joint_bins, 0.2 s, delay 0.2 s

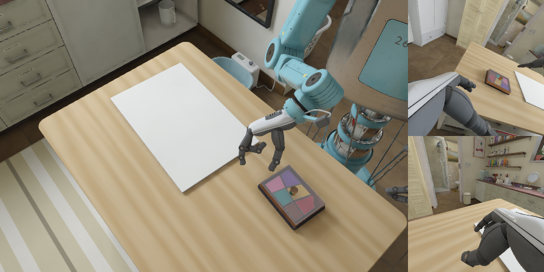R joints 10 15 -25 126 -30 -99 105, 461 -244 965, 58 13 -80, 24 -97 2, 34, tips 15 13 124, 16 81 125, 6 43 74. L joints -1 45 -31 132 47 -46 73, 308 70 939, -21 -85 -49, -93 2 36, 96, tips 15 12 123, 21 -106 124, 4 -106 125. Torso joints 373. Base. Camera 879 -169 1667, -50 -26 -82, -46 89 0

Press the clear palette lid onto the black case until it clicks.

done
